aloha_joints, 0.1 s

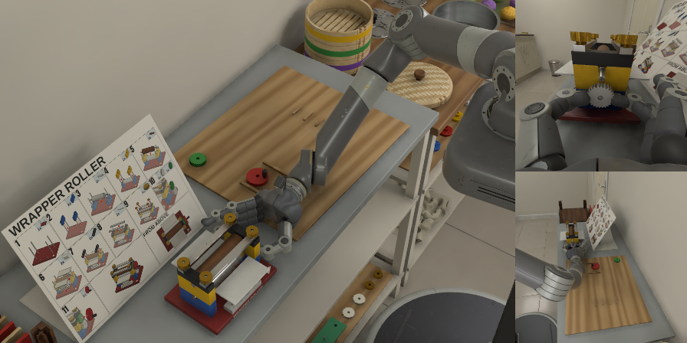R joints 41 106 47 98 35 40 -87, 511 335 51, 13 99 -7, 99 -13 0, 30, tips 0 -29 157, 30 97 175, 0 24 157, -30 97 175. Torso joints 912. Base. Camera -48 1265 1397, 34 -61 -71, -88 -47 -2
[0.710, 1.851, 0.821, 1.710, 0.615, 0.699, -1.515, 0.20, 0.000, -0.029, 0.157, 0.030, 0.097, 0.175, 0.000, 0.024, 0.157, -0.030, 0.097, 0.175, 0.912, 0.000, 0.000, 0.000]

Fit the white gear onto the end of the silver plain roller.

[0.692, 1.866, 0.832, 1.695, 0.624, 0.685, -1.516, 0.10, 0.000, -0.009, 0.148, 0.030, 0.096, 0.175, 0.000, -0.006, 0.140, -0.030, 0.096, 0.176, 0.912, 0.000, 0.000, 0.000]
